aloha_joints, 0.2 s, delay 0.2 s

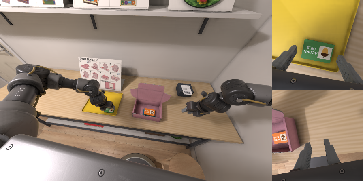R joints 92 49 -108 124 -60 -19 -21, 476 -252 162, 26 20 -95, 4 -98 -20, 29. L joints 80 47 -115 115 -57 -33 -23, 459 315 49, 26 2 -97, 8 -100 0, 92. Torso joints 808. Base. Head 11 49. Camera 127 15 701, 65 13 -75, 19 -98 0
[1.403, 0.822, -2.011, 2.010, -0.987, -0.575, -0.410, 0.84, 1.605, 0.856, -1.876, 2.166, -1.044, -0.327, -0.358, 0.27, 0.808, 0.000, 0.000, 0.000, 0.196, 0.850]

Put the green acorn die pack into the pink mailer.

[1.330, 0.812, -2.013, 1.944, -0.906, -0.604, -0.488, 0.84, 1.605, 0.856, -1.876, 2.166, -1.044, -0.327, -0.359, 0.27, 0.808, 0.000, 0.000, 0.000, 0.195, 0.850]
